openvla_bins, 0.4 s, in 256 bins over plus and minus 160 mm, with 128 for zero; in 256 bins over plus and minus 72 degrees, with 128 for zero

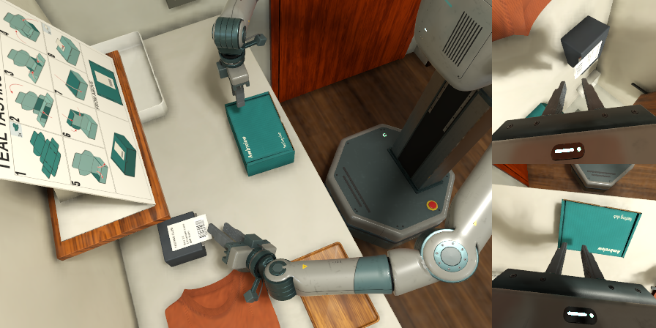R -23 -205 1142, 7 45 89, 31 84 -45, 36. L -72 178 1020, -58 -30 75, -78 -6 -63, 40. Base. Camera 1887, -7 -45 -89

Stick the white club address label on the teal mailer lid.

128 128 128 128 128 128 72 103 134 136 128 128 128 80 128 128 128
